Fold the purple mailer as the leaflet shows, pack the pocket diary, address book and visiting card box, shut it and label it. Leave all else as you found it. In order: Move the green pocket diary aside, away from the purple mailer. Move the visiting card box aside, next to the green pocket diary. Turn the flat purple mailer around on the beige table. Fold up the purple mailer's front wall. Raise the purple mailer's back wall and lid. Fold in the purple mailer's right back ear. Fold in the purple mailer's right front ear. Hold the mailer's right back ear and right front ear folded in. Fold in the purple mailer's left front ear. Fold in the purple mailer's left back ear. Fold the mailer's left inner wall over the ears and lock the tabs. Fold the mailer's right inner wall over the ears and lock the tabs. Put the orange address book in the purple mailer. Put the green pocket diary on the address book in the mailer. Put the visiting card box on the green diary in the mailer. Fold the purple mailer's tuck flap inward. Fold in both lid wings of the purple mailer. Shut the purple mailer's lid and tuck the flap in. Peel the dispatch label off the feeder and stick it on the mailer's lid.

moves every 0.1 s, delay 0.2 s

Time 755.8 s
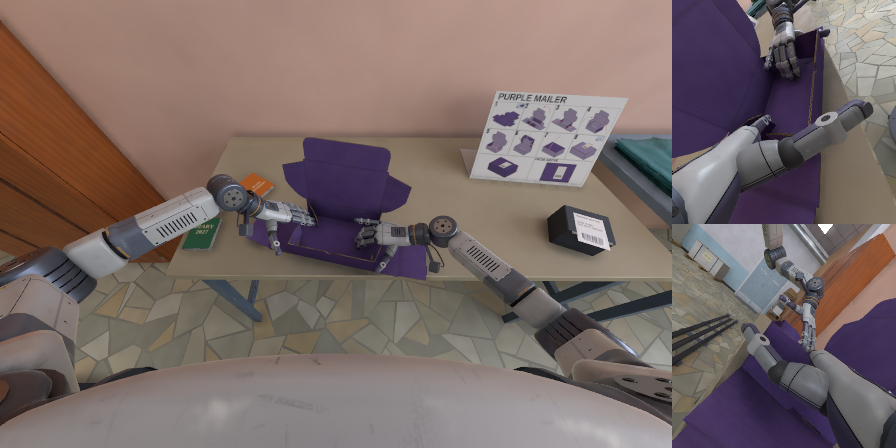C554 R522655343451586510414450508008t608560558i520581625m502583626r487577621l462629577e604610270 L455644349489599495411488456096t623481542i527354595m505349605r482355597l462377585e378586289 E500554

L515501502499490501500i500499499m498495494
L513501503500491500500i500498498m497496494
L512501504500491500500m496496494
L512501505500492500500i500500499m497496494
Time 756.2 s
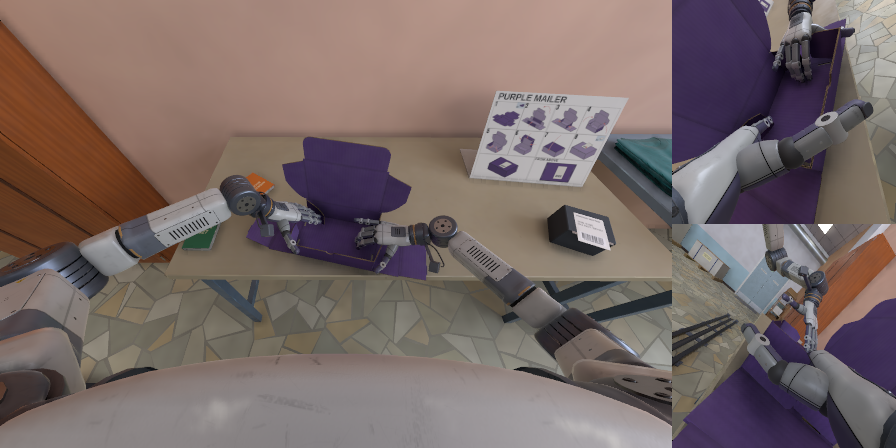C554 R522655343451586510414450508008t608560559i520581625m502583626r487577621l462629577e604610270 L461643349488599492418486444096t623481542i527355595m504345600r482355597l462377585e381587291 E500554

L511501505500492500500i500502502m499496494
L510499504500493500500m502496494
L507494503500495500500m504496494
L498481498500502500500m506496494
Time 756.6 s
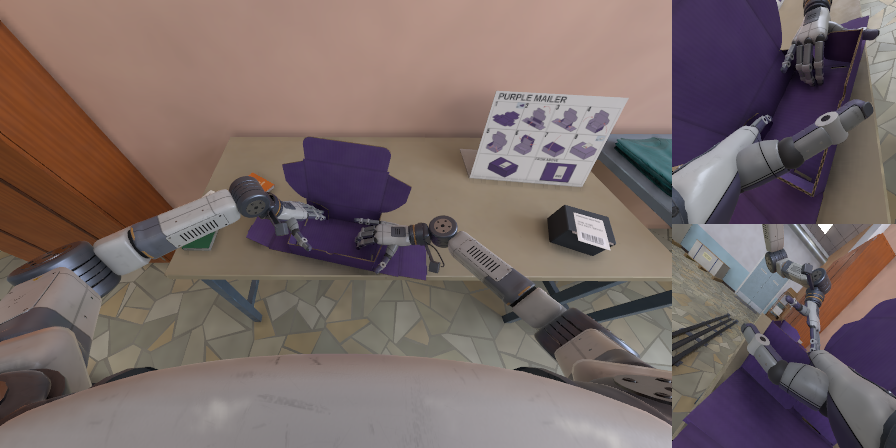C554 R522655343451586510414450508008t608560559i520581625m502583626r487577621l462629577e604610270 L466643350489599491425486435096t623481542i527356596m503343598r482355597l462377585e384589293 E500554

L489468494500510500500
L480469495500515499500m502496493
L475477498500517498500m498501501
L471487503501517497500m497503504
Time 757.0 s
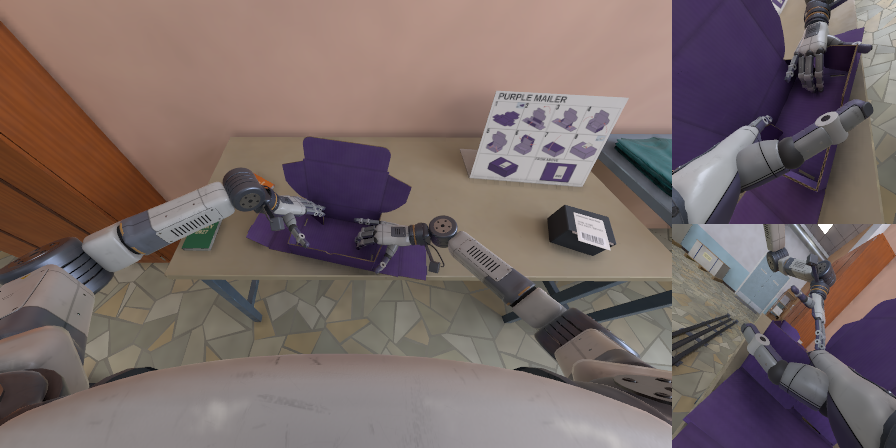C554 R522655343451586510414450508008t608560558i520581625m502584626r487577621l462629577e604610270 L462633348489599493419487443096t623481542i527356597m508340594r482355597l462377585e380584292 E500554

L469491507502516496500m497502503
L467495509502516494500
L465496510502516493500
L460500511502516492500m499499499
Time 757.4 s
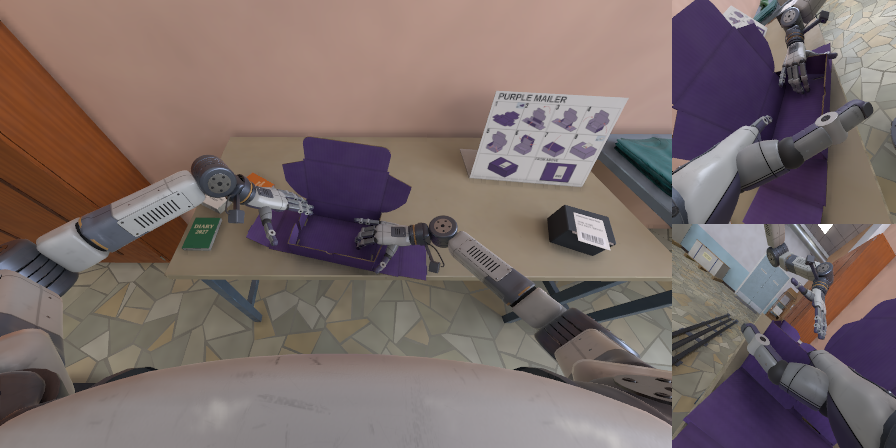C554 R522655343451586510414450508008t608560559i520581625m502584626r487577621l462629577e604610270 L451628349493600498408493462096t623481542i527356597m505345600r482355597l462377585e373579286 E500554

L454503513502515492500
L448510514501515493500
L445516515501514493500e499501497
L445522515500513493500e503503502
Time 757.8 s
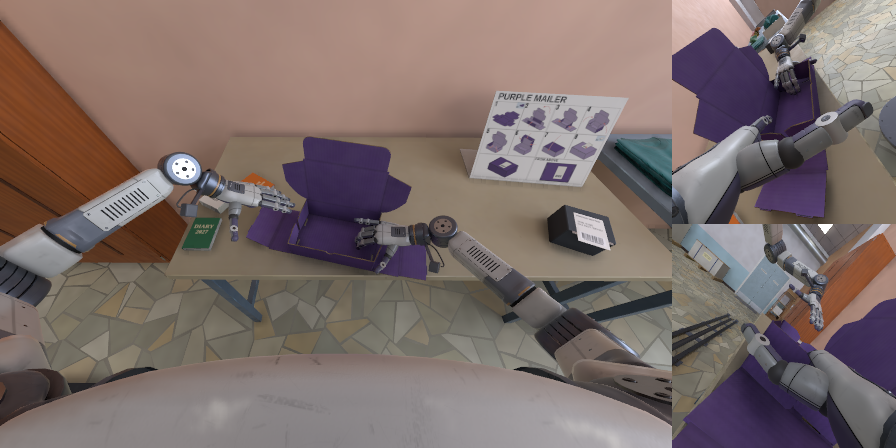C554 R522655343451586510414450508008t608560559i520581625m502584626r487577621l462629577e605610270 L433629353504600501402504482096t623481542i527356597m504344599r482355597l462377585e370578281 E500554

L448523515500511494500
L459521512500508496500
L470516510501506497500
L483510506
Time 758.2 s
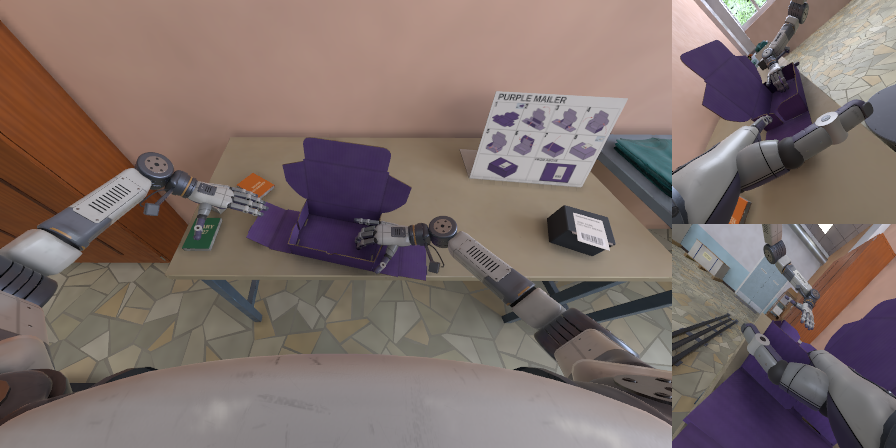C554 R522655343451586510414450508008t608560558i520581625m502583626r487577621l462629577e604611270 L414637358513599500401513497096t623482542i527356597m504344599r482355597l462377585e372580283 E500554

hold
hold
hold
L490508506499500500500
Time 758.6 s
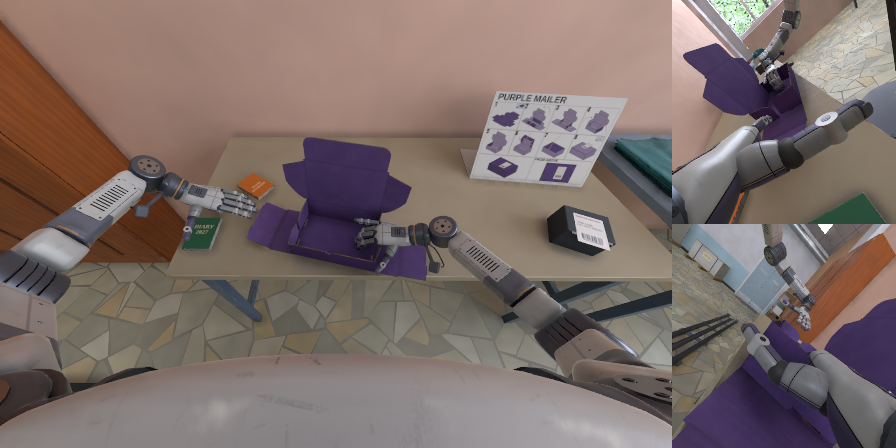C554 R522655343451586510414450508008t608560559i520581625m502584626r487577621l462629577e604611270 L409639359515599501401515500096t623481542i527356597m504344599r482355597l462377585e373581284 E500554

L478516510499500499500
L470527514499500498500m500501501
L470534514500500498500
L480538510501499500500m500501501
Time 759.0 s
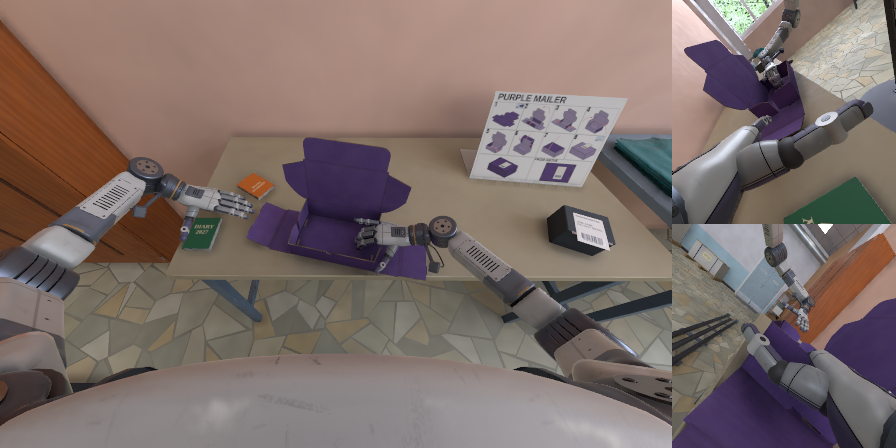C554 R522655343451587510414450508008t608560559i520581625m502584626r487577621l462629577e604611270 L403644362516599500401516500096t623482542i527356597m504344599r482355597l462377585e376583288 E500554

L493537504502498502500m500502502
L504532501502499502500
L510525500
L517516501500501498500
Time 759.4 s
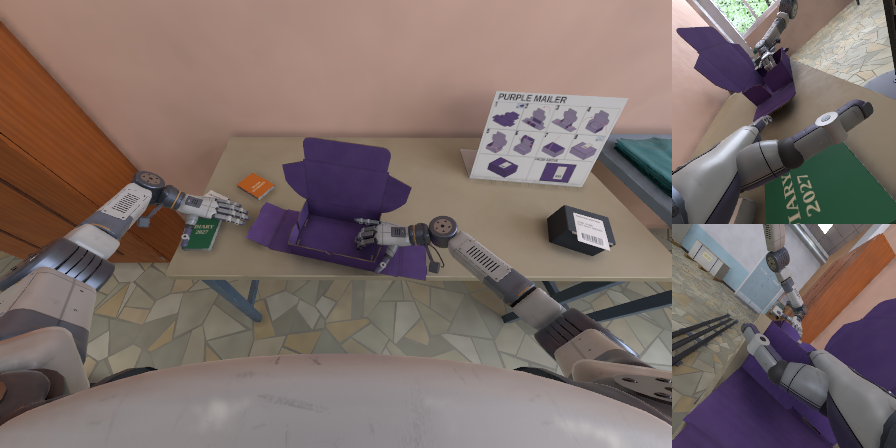C554 R522655343451586510414450508008t608560558i520581625m502584626r487577621l462629577e604610270 L398658363516599502401516499096t623481542i527356597m504347602r482355597l462377585e383588292 E500554

L522509500499503496500
L527502501499505495500
L528495503498506495500e507500507
L524485506498506496500e505494510
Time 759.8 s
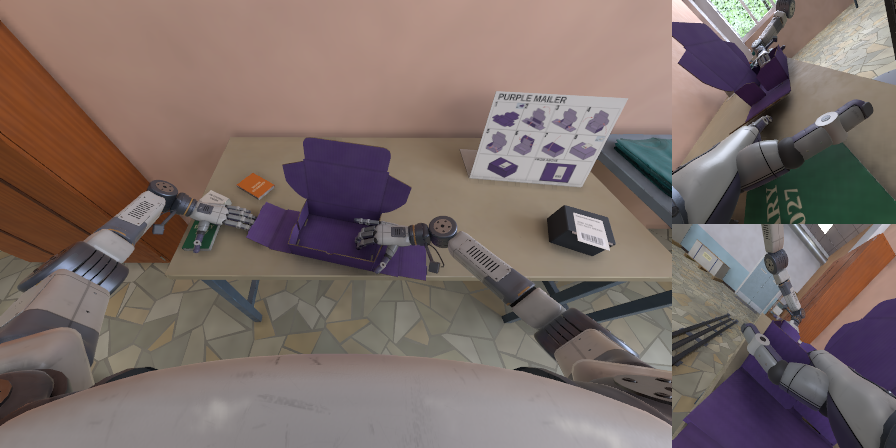C554 R522655343451586510414450508008t608560559i520581625m502584626r487577621l462629577e604611270 L406661363520598501402520502096t623481542i527356597m504347602r482355597l462377585e386591293 E500554

L518474509499507497500
L517466507499507498500m500499499
L522463503499507498500m500498498
L530464499499505497500m500496496
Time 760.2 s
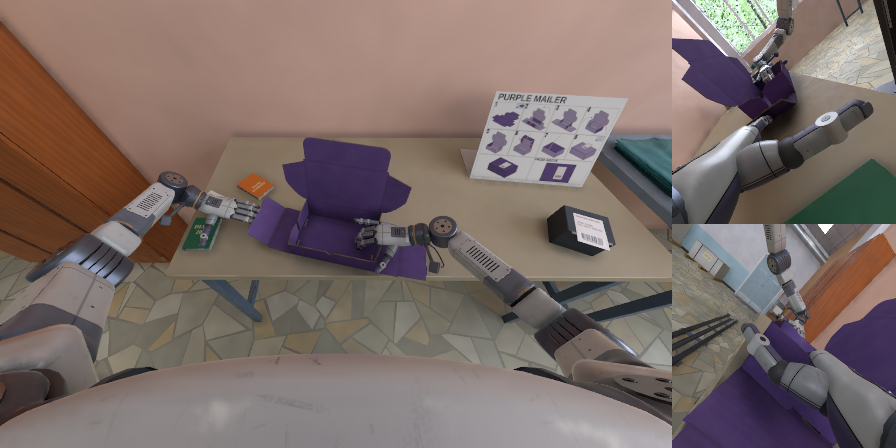C554 R522655343451586510414450508008t608560559i520581625m502584626r487577621l462629577e604611270 L414653365524597498404524511096t623481542i527356597m504348604r482355597l462377585e387588297 E500554

L535470497499502495500m501495494
L534481495499501493500m501495493
L528490495498500492500m501496494
L518497497
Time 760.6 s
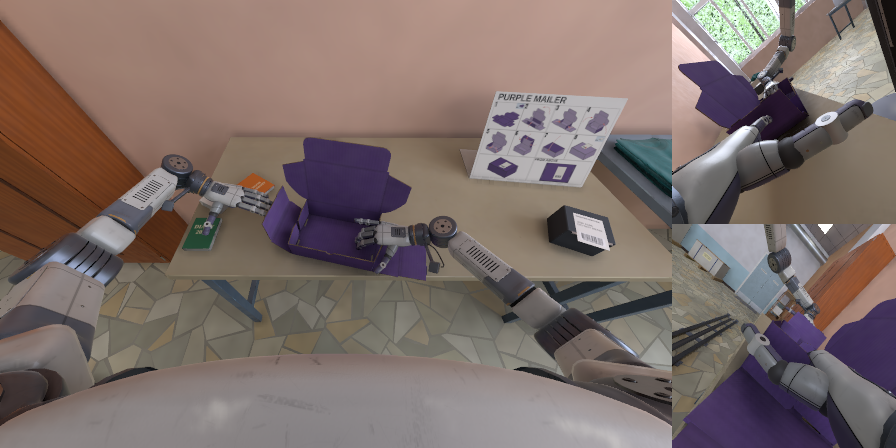C554 R522655343451586510414450508008t608560558i520581625m502584626r487577621l462629577e604611270 L427640363529596496406529515096t623481542i527356597m505346601r482355597l462377585e384587295 E500554

Lm500495494
Lm499495494
L500501502m498496494
Lm498497494
